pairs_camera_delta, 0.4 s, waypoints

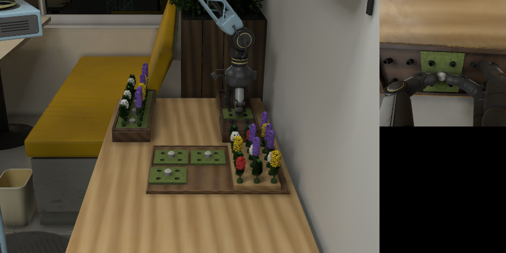R 180 -64 1972, 0 92 40, -1 -40 92, 16, tips 0 -22 159, 30 95 176, 0 17 161, -30 95 176. Base. Camera 780, 0 -92 -39

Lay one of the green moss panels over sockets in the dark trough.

position x=+0 y=-1 z=+0 grip=+4 thumb thumb_x=+0 thumb_y=-2 thumb_z=+0 index index_x=+0 index_y=+3 index_z=-1 middle middle_x=+0 middle_y=+3 middle_z=+0 ring ring_x=+0 ring_y=+3 ring_z=-1 | base forward=+0 left=+0 turn_left=+0.0
